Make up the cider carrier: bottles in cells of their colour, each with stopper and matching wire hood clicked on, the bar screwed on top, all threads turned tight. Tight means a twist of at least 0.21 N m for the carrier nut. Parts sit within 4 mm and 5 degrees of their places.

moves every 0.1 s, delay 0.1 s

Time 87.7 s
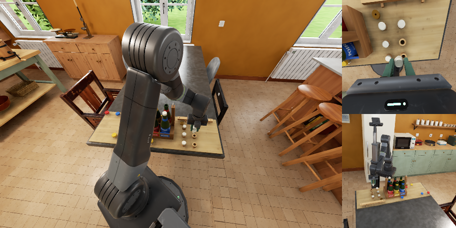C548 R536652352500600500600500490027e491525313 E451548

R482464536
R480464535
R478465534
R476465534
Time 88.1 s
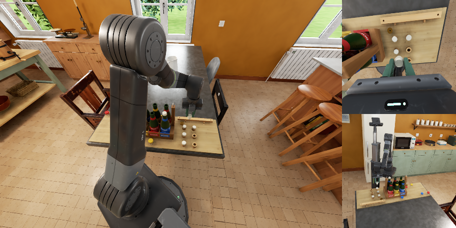C548 R527634370500600500600500490027e480521312 E451548

R472466532
R468468529
R462473522
R457478515
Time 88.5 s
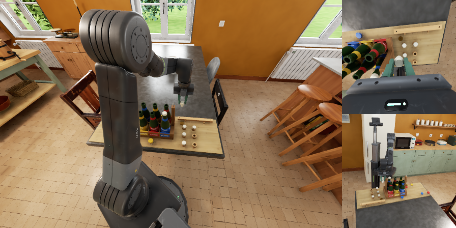C548 R513621382500600500600500490027e472519311 E451548

R453486507
R453495500
R464505497
R479512497
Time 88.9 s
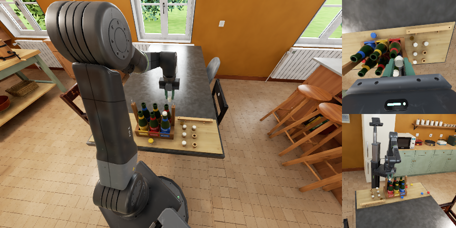C548 R496617384500600500600500490027e466517308 E451548

R491510498
R497503499
hold
hold
R500508499
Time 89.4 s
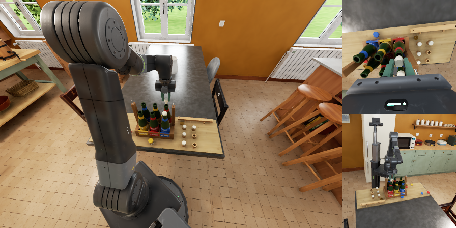C548 R492621383500600500600500490027e464517308 E451548

R500518499
R500522499
R500520499
R500518499
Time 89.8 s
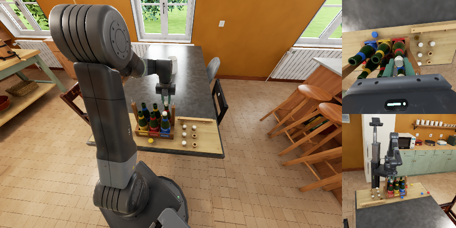C548 R492627383500600500600500490027e464518311 E451548

R500516499
R500514499
hold
hold
